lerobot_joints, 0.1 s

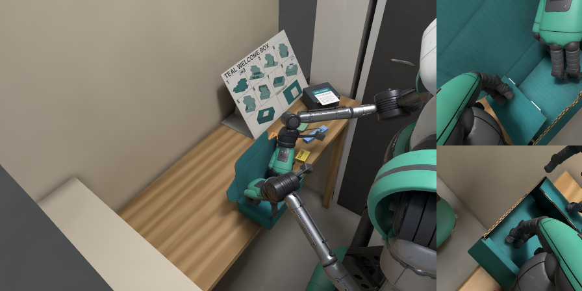R joints 28 29 -45 95 67 -78 -59, 384 -56 21, -1 -8 -100, -15 99 -7, 71, tips 15 4 124, 24 90 125, 6 90 125, -10 40 66, -22 39 60. L joints -2 16 -20 126 11 -82 6, 384 105 84, -5 2 -100, -93 37 6, 70, tips 15 -1 124, 24 -87 125, 6 -86 125, -10 -40 66, -21 -39 60. Torso joints 331. Base. Camera 108 590 910, 47 -54 -70, -82 -55 -13
{"right_j1.pos": 28.4, "right_j2.pos": 28.9, "right_j3.pos": -44.7, "right_j4.pos": 94.8, "right_j5.pos": 66.7, "right_j6.pos": -77.5, "right_j7.pos": -59.4, "right_grip.pos": 74, "right_thumb_x.pos": 15.1, "right_thumb_y.pos": 4.1, "right_thumb_z.pos": 124.4, "right_index_x.pos": 23.6, "right_index_y.pos": 89.6, "right_index_z.pos": 125.2, "right_middle_x.pos": 6.2, "right_middle_y.pos": 90.5, "right_middle_z.pos": 125.5, "right_ring_x.pos": -10.0, "right_ring_y.pos": 40.3, "right_ring_z.pos": 66.0, "right_little_x.pos": -21.5, "right_little_y.pos": 38.7, "right_little_z.pos": 59.5, "left_j1.pos": -1.6, "left_j2.pos": 16.5, "left_j3.pos": -20.2, "left_j4.pos": 126.3, "left_j5.pos": 11.3, "left_j6.pos": -82.0, "left_j7.pos": 6.3, "left_grip.pos": 73, "left_thumb_x.pos": 15.0, "left_thumb_y.pos": -1.5, "left_thumb_z.pos": 124.2, "left_index_x.pos": 24.0, "left_index_y.pos": -86.6, "left_index_z.pos": 125.3, "left_middle_x.pos": 6.2, "left_middle_y.pos": -86.4, "left_middle_z.pos": 125.4, "left_ring_x.pos": -9.6, "left_ring_y.pos": -40.4, "left_ring_z.pos": 66.1, "left_little_x.pos": -21.4, "left_little_y.pos": -39.2, "left_little_z.pos": 59.8, "t1.pos": 330.7, "forward.pos": 0.0, "left.pos": 0.0, "turn_left.pos": 0.0}

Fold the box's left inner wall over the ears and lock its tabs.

{"right_j1.pos": 28.7, "right_j2.pos": 28.6, "right_j3.pos": -45.8, "right_j4.pos": 93.6, "right_j5.pos": 65.4, "right_j6.pos": -78.3, "right_j7.pos": -59.1, "right_grip.pos": 72, "right_thumb_x.pos": 15.1, "right_thumb_y.pos": 4.1, "right_thumb_z.pos": 124.4, "right_index_x.pos": 23.3, "right_index_y.pos": 89.0, "right_index_z.pos": 125.7, "right_middle_x.pos": 7.7, "right_middle_y.pos": 87.1, "right_middle_z.pos": 127.7, "right_ring_x.pos": -10.2, "right_ring_y.pos": 39.8, "right_ring_z.pos": 66.2, "right_little_x.pos": -21.3, "right_little_y.pos": 38.6, "right_little_z.pos": 59.6, "left_j1.pos": 3.0, "left_j2.pos": 18.6, "left_j3.pos": -19.1, "left_j4.pos": 123.5, "left_j5.pos": 20.6, "left_j6.pos": -86.4, "left_j7.pos": -1.1, "left_grip.pos": 70, "left_thumb_x.pos": 15.0, "left_thumb_y.pos": -6.0, "left_thumb_z.pos": 124.3, "left_index_x.pos": 23.8, "left_index_y.pos": -88.8, "left_index_z.pos": 125.3, "left_middle_x.pos": 6.2, "left_middle_y.pos": -86.7, "left_middle_z.pos": 125.4, "left_ring_x.pos": -10.4, "left_ring_y.pos": -40.4, "left_ring_z.pos": 66.0, "left_little_x.pos": -21.2, "left_little_y.pos": -39.4, "left_little_z.pos": 59.5, "t1.pos": 330.2, "forward.pos": 0.0, "left.pos": 0.0, "turn_left.pos": 0.0}
